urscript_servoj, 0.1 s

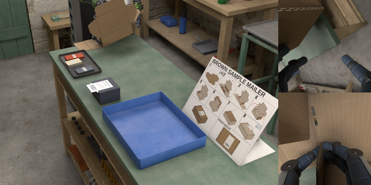R joints -16 18 71 -31 -94 -71, 568 -125 870, 8 15 -99, 2 99 15, 0, tips 0 -12 145, 12 3 143, -12 2 143. L joints -4 -6 105 -7 -96 -37, 503 161 920, 54 -33 -78, -55 56 -62, 85, tips 0 44 145, 12 -75 142, -12 -43 147. Torso joints 753. Base. Camera 2643 -861 1878, -76 37 -54, 44 90 0
servoj([-0.2773, 0.3074, 1.2319, -0.5439, -1.6436, -1.2477]) # right
rq_move(255) # right
set_thumb([0.000, -0.012, 0.145]) # right
set_index([0.012, 0.003, 0.143]) # right
set_middle([-0.012, 0.002, 0.143]) # right
servoj([-0.0750, -0.1041, 1.8393, -0.1160, -1.6823, -0.6400]) # left
rq_move(82) # left
set_thumb([0.000, 0.044, 0.145]) # left
set_index([0.012, -0.075, 0.142]) # left
set_middle([-0.012, -0.043, 0.147]) # left
set_torso([0.753])
set_base([0.000, 0.000, 0.0000])

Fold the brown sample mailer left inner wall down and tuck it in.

servoj([-0.2774, 0.3076, 1.1993, -0.5197, -1.6131, -1.2345]) # right
set_thumb([0.000, 0.011, 0.134]) # right
set_index([0.012, -0.005, 0.140]) # right
set_middle([-0.012, -0.005, 0.140]) # right
servoj([0.0994, -0.1429, 1.8541, 0.0593, -1.5984, -0.7943]) # left
rq_move(94) # left
set_index([0.012, -0.060, 0.146]) # left
set_middle([-0.012, -0.042, 0.147]) # left
set_base([0.000, 0.000, 0.0006])
